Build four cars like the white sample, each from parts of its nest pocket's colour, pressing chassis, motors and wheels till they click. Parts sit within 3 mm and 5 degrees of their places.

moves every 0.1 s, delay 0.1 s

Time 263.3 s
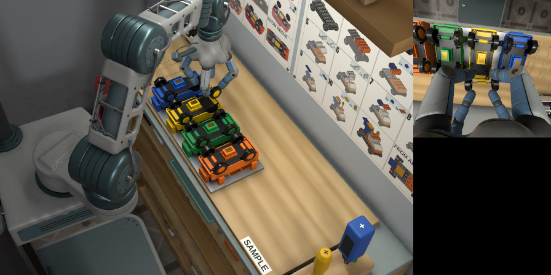C551 R501746496499600499520501598048t500466657i535500657m500533657r466500657e467662437

R499503496e498504498
R500509499500501500500
R500515500
R500514500
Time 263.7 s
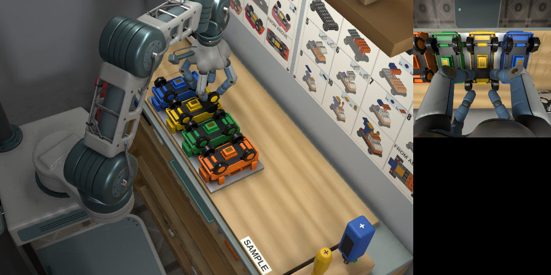C551 R501749494498600499528502596048t500466657i535500657m500533657r466500657e466663436

R500510500
hold
hold
hold
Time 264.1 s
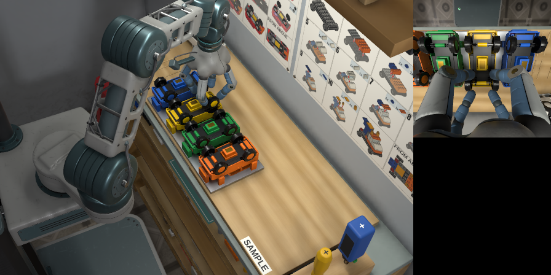C551 R501752494498600499527502596048t500466657i535500657m500533657r466500657e467664437

R500503501500499500500
R500506502
R500508501500499500500
R500508500500499500500
R500508500
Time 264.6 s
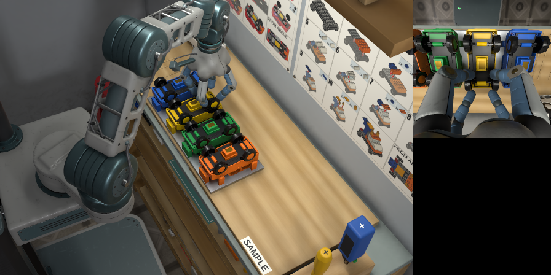C551 R501754495498600499526502596048t500466657i535500657m500533657r466500657e467664438

R500509500
R500510500
R500512500
R500514500
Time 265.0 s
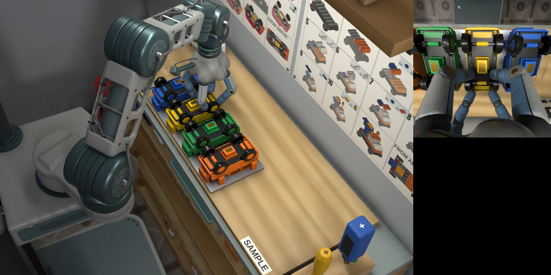C551 R501758495498600499526502597048t500466657i535500657m500533657r466500657e468665439

R500517500
R500517500
R501515500
R501506500
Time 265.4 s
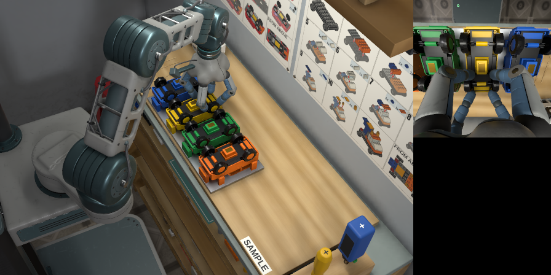C551 R501759495499600500526501597048t500466657i535500656m500533656r466500656e468665439

R500497500
R500494500
R500493500
R501494500
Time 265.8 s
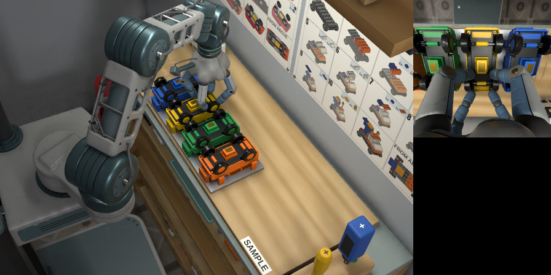C551 R501758495498600499526502597048t500466657i535500657m500533657r466500657e468665438

hold
hold
hold
hold
R500504500t500505499i493500498m500492498r507500498
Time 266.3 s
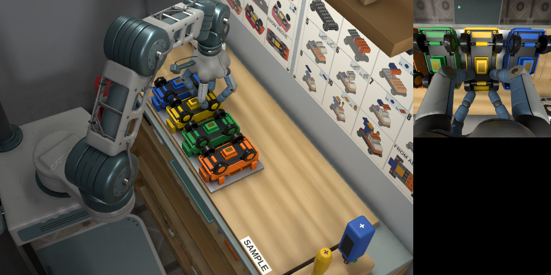C551 R501756495498600499526501597048t500466657i535500657m500533657r466500657e467664438

R500508499t500504499i494500498m500494498r506500498
Rt500501500i498500500m500498500r502500500
Rt500498500i502500500m500501500r499500500
R500497500t500496500i504500500m500503500r496500500
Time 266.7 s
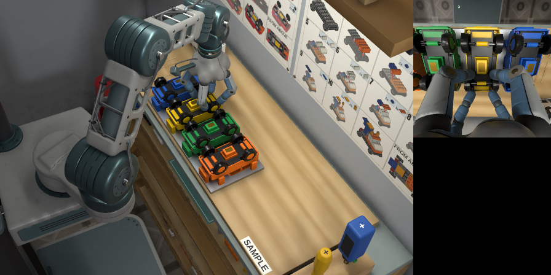C551 R501758495498600499526501597049t500466657i535500657m500533657r466500657e468665439

R499492501t500500499i501500500m500500499r499500500
R498483507t500499500i501500500m500502500r498500500
R496476514t500498500i501500500m500504500r498500500
R493480526i502500500r497500500
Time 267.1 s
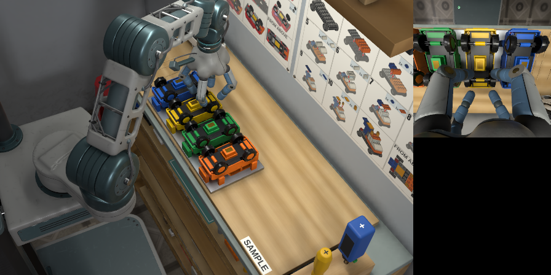C551 R500753496498600499526501597053t500464657i537500657m500535657r463500657e467664438

R490488538t500498500e503509523
R488495548m500502500
R486499553500500499500t500499500
R485500556
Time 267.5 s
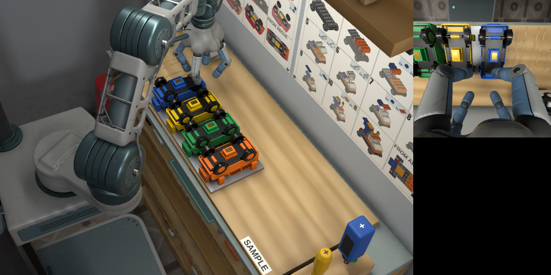C551 R496748513498600499526502597059t500461657i539500657m500539657r461500657e469667448

R484500556
R485500555
R485501555501501499500
R485501556
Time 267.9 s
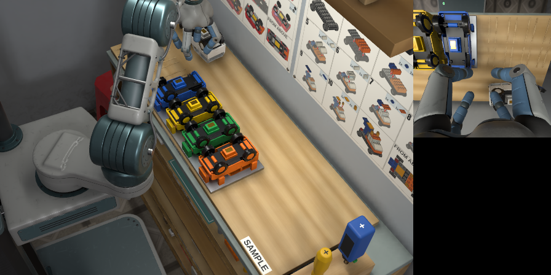C551 R490748537499600498526502597060t500461657i539500657m500539657r461500657e471672467

R485500556e498522549
R485500556
R485500555
R484500556
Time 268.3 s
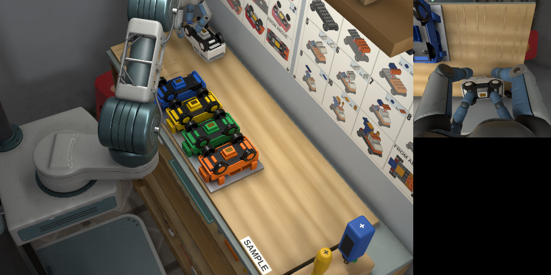C551 R483748561499600499527502596060t500461657i539500657m500540657r461500657e470681488

R484501556501500499500
R485501553
R486501549
R489503538
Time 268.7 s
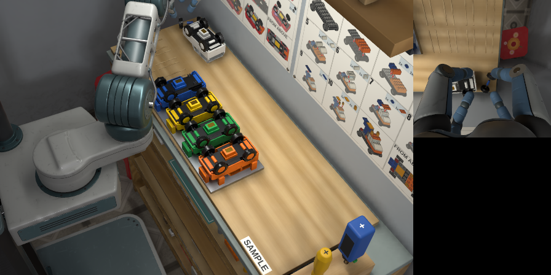C551 R477748584500600499527501596060t500461657i539500657m500540657r461500657e465689511

R492507527e481495525
R496515515e487488511
R499523506
R501527501501501500500
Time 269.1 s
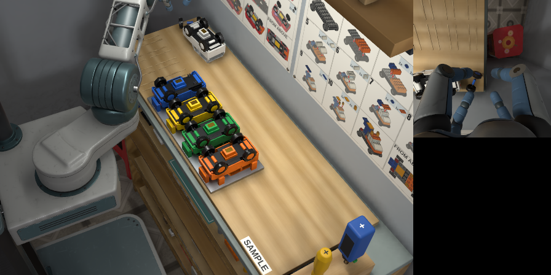C551 R474753594500600499527501596060t500461657i539500657m500540657r461500657e458691524

R501524500
R500516500
R500508500
R500503500
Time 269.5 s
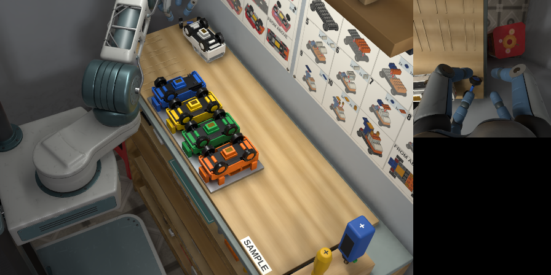C551 R474762594500600500528500596060t500461657i539500657m500540657r461500657e459693524

hold
R500500500
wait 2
R501502500
R501506500
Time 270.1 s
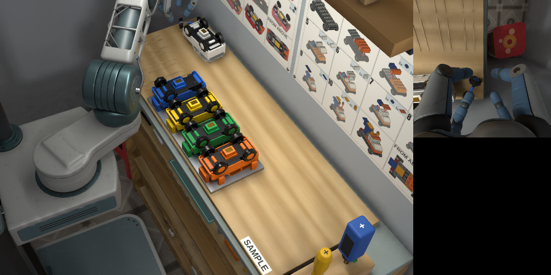C551 R474762594500600500528500596060t500461657i539500657m500540657r461500657e459693524

R501510499
R500512499
R500511500
R500509500
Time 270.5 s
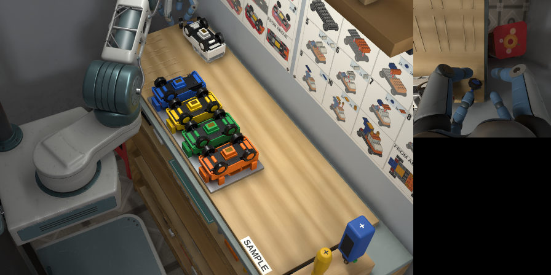C551 R474766594500600500528500596060t500461657i539500657m500540657r461500657e459694524

R500507500
R500504500
R498503499
R495502498r499500501
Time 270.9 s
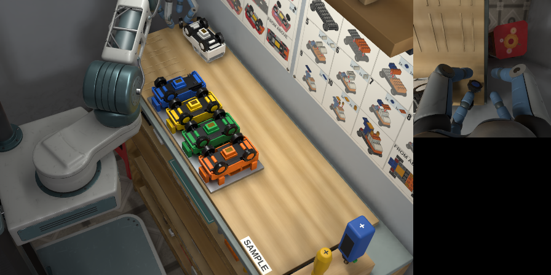C551 R474769594500600500528500596060t500461657i539500657m500540657r461500657e460695524

R489502495500499500500
R484502492
R481502490
R481502490
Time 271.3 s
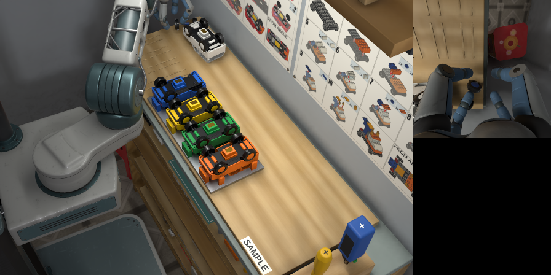C551 R470769592501600500527499596060t500461657i539500657m500540657r459500657e458692522

R482503490r502500500
R483503490
R487502491
R492502494
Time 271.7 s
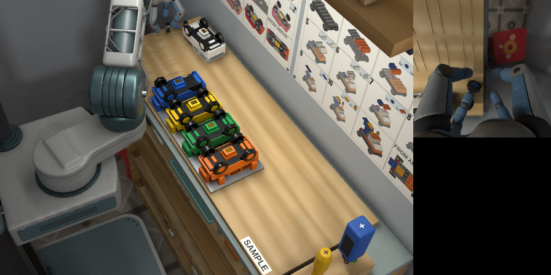C551 R463769588501600501527499596060t500461657i539500657m500540657r460500657e455687518

R497501498
R500500500
R501495500r501500501
R500490500
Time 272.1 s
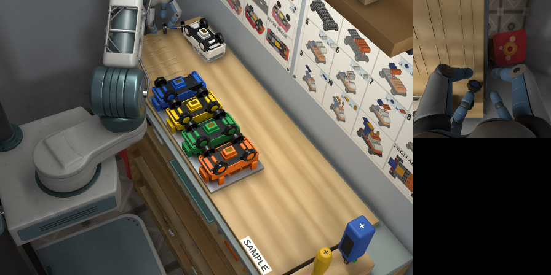C551 R462768587501600500527500596060t500461657i539500657m500540657r461500657e455686517

R500486500
R500486500r499500499
R500490500r499500499
R500494500
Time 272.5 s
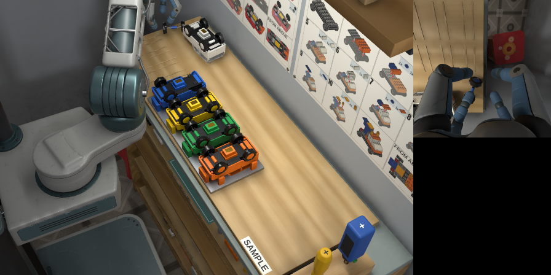C551 R462763587500600500527500596060t500461657i539500657m500540657r461500658e455684517

hold
hold
hold
R501499500500499500500
R501499500499496500500
